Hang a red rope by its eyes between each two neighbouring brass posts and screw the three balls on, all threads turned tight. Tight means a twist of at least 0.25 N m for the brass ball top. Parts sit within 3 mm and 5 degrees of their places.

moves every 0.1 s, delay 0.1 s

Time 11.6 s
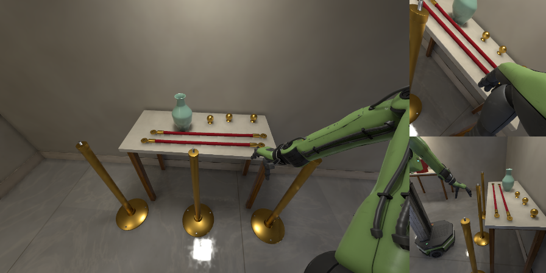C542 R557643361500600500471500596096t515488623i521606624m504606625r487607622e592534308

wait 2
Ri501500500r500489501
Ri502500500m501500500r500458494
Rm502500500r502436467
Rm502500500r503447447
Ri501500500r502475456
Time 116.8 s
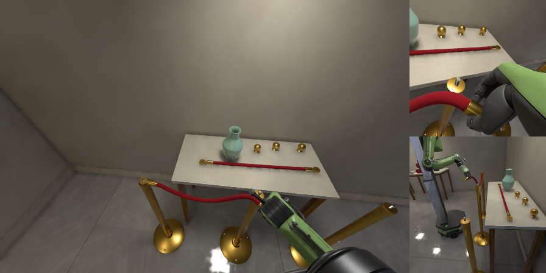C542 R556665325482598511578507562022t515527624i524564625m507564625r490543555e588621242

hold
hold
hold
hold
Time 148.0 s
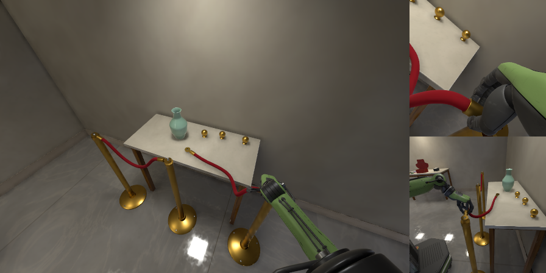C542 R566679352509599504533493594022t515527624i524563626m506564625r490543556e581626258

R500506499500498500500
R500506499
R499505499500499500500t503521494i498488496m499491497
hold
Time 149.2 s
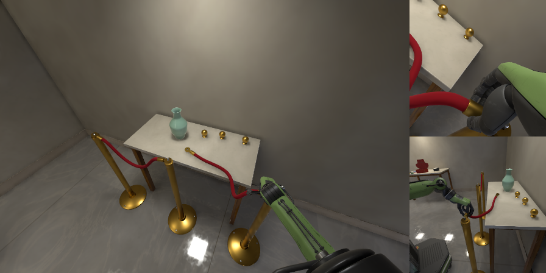C542 R567684352508600503532494594022t515526624i524563625m506564625r490543556e579627258

R501503503500501501500
R501502501
hold
hold
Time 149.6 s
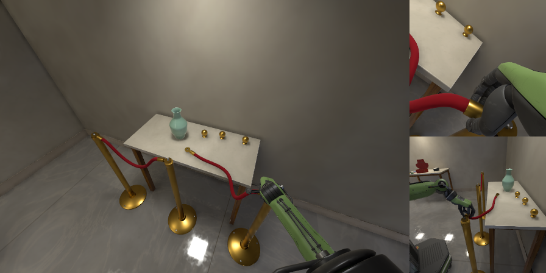C542 R567686353507600503534495594028t515523624i524566625m506567625r490543556e578628258

hold
Rt500496500i500507500m500506500r500499502
Rt500489500i500512500m500512500r500499505
Rt500488500r500499505
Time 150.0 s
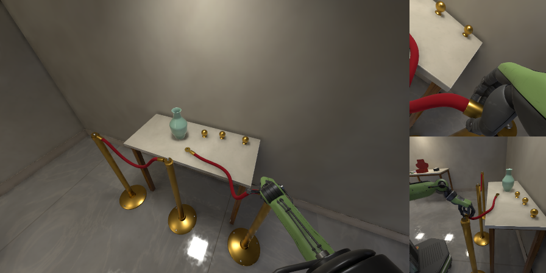C542 R567685353507600503534495594030t515523624i524567626m506568625r490543556e578628258

Rt500494500r500499505
Rt501500500r500499505
Rt500502500r500499505
R500496500t500502500
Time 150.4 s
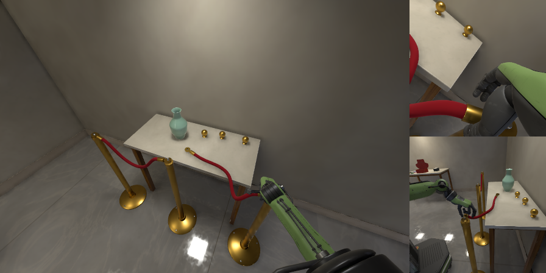C542 R567685353507600503534495594050t515513624i524578626m506579625r490541562e578628258

R500480500501501498500
R499463500502501497500
R499451502506497495500
R499451504509491495500
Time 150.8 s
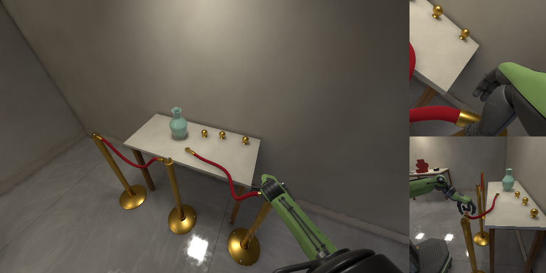C542 R567675353510599505535491593048t515515624i524578626m506579625r490541566e584624258

R500462507512484495500
R500476510513478495500
R501485511513474496500
R501487511513472497500
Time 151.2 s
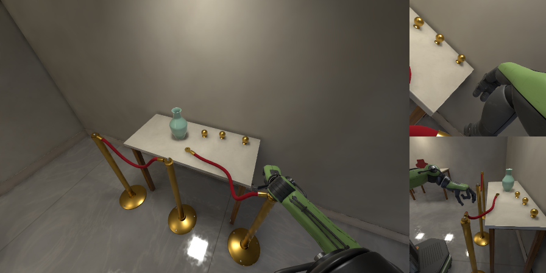C542 R567662357514596523514475596048t515515624i524578626m506579625r490541566e593616257

R502488510512472498500
R502488510511473499500
R502488511510474502500
R502488512511476505500
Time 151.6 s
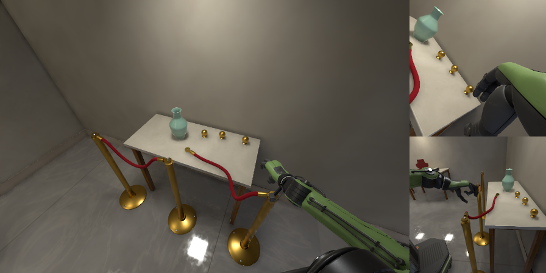C542 R567656362504590543476460588048t515515624i524578626m506579625r490541566e605602258

R502488512512480509500
R503488512513484513500
R503487513515487516500
R503487512516490518500
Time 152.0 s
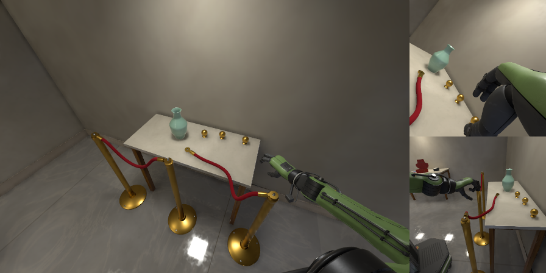C542 R568651367480581555458442570048t515515624i524578626m506579625r490541566e608597261

R502487512516493517500
R501489511514495513500
R500493507509498507500
hold
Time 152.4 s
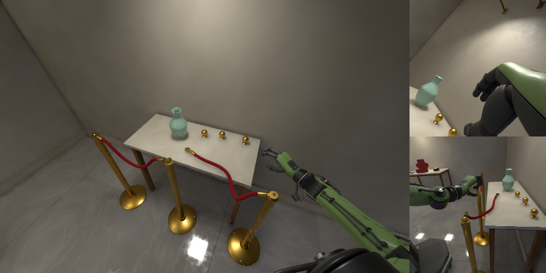C542 R568645373457561567467420551048t515515624i524578626m506579625r490541566e600607264

R499500500
hold
B501500502
B504500508
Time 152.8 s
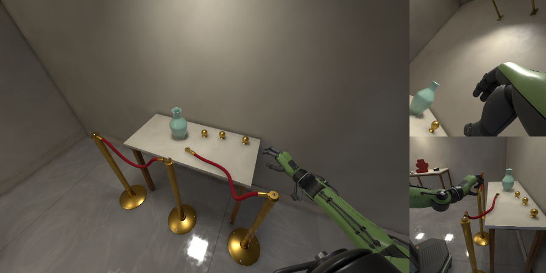C542 R568644373455558568468418548048t515515624i524578626m506579625r490541566e599608265

B510500520
B518501535
R498500503500500500500 B525501548
B530502559
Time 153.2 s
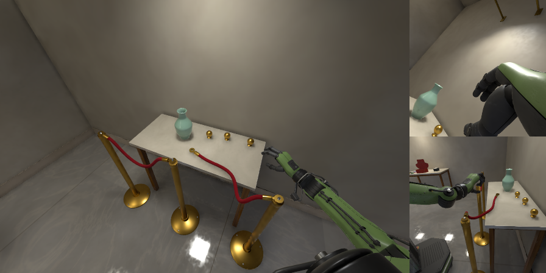C542 R568644374455557569468418548048t515515624i524578626m506579625r490541566e599608266

R497501502 B535502567
B538503574
B540503577
B541503579
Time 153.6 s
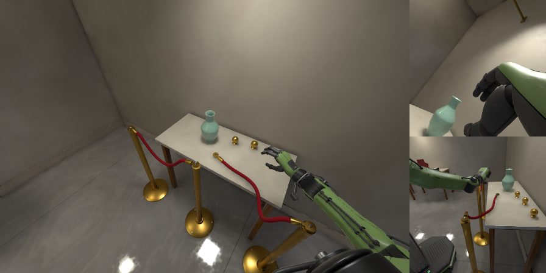C542 R568644373455557569468418548048t515515624i524578626m506579625r490541566e597609270

R499499500 B541503577
R499499500 B539503575
B536503569
B532502559
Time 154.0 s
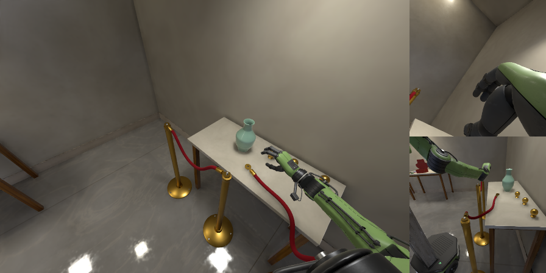C542 R568644373455558568468418548048t515515624i524578626m506579625r490541566e599608264

R500499498 B526502549
B520501537
R502499498 B513501524
B506501510
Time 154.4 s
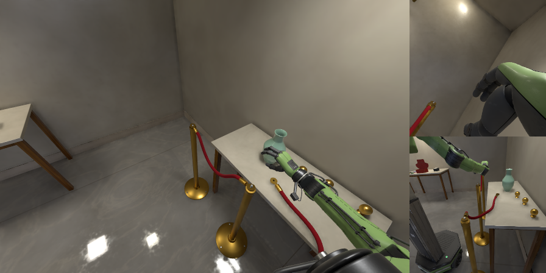C542 R568644373455558568468418548048t515515624i524578626m506579625r490541566e599608265

R502499498
hold
hold
hold
